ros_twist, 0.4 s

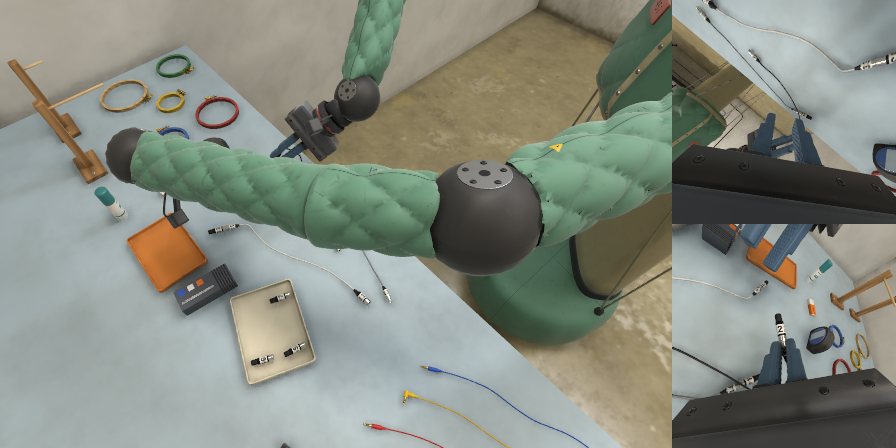R 858 278 900, 75 32 -57, 66 -27 71, 9. L 877 392 934, -57 -39 -72, 81 -41 -42, 25. Camera 604 818 1527, 13 -53 -84, -98 -19 -3

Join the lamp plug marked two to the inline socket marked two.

right_twist: {linear: {x: 0.080, y: 0.027, z: -0.028}, angular: {x: 0.32, y: 0.28, z: -0.56}}
right_gripper: {position: 0.000}
left_twist: {linear: {x: -0.075, y: 0.206, z: -0.050}, angular: {x: -0.18, y: -0.28, z: -0.33}}
left_gripper: {position: 0.025}
